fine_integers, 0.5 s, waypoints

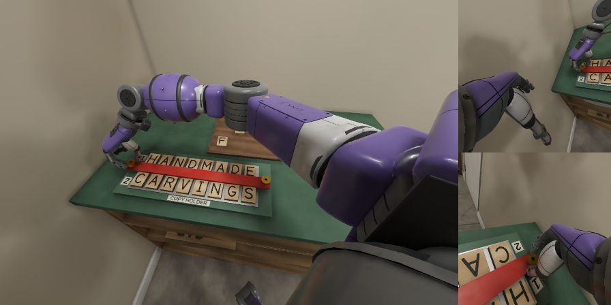R 612 -8 54, 0 0 -100, 24 97 0, 24, tips 15 24 124, 24 64 126, 7 62 126, -10 40 66. L 445 222 247, 0 0 -100, -100 0 0, 96, tips 15 12 123, 21 -106 124, 4 -106 125, -13 -107 122. Base. Head -40 47. Camera 152 -51 447, 52 -44 -73, -64 -76 0
61220,-794,5429,-3809,-31144,-14,2373,1473,2445,12408,2385,6429,12598,660,6207,12583,-998,4022,6568,44471,22167,24707,22190,-22210,-22,9600,1501,1198,12309,2111,-10566,12424,398,-10620,12530,-1256,-10690,12154,0,0,0,-7005,8217

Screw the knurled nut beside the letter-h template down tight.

61235,-863,5327,-14437,-27765,20,203,1759,5374,11479,2143,4804,12017,534,4975,11916,-997,4027,6088,44488,22151,24709,22195,-22212,-30,9600,1499,1198,12309,2112,-10565,12424,398,-10619,12530,-1257,-10691,12154,1,-4,-2,-7003,8218
